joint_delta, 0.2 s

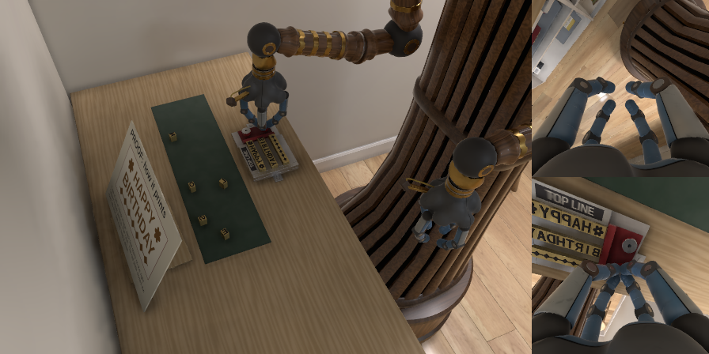R joints 8 -15 -4 123 -2 -108 115, 409 -263 859, 0 -1 -100, -49 -87 1, 5, tips 0 -13 178, 13 -1 178, 3 11 179, -15 1 178. L joints -5 -50 1 137 1 -87 94, 176 240 835, 0 0 -100, -1 -100 0, 34, tips 0 27 179, 27 0 179, 0 -27 178, -27 0 179. Torso joints 519. Base. Camera 826 639 1844, -27 -57 -78, -91 42 0

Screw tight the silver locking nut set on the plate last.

R546498465494496504729495t500526481i463501471m497459466r539499470 L500500500501500499500501t500500500i500500500m500499500r500500499 B500500500
